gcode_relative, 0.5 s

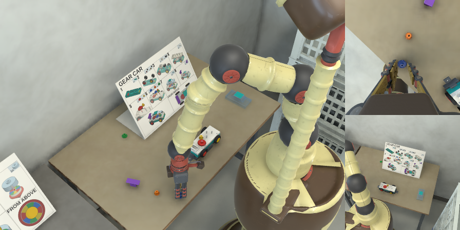R 333 262 41, 0 -1 -100, 76 -65 0, 32. Base. Camera -193 903 1446, 43 -50 -75, -76 -64 -1

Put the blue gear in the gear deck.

G91 G1 X-0.6 Y-0.1 Z-11.1 A0.0 B0.0 C0.0 S0.0
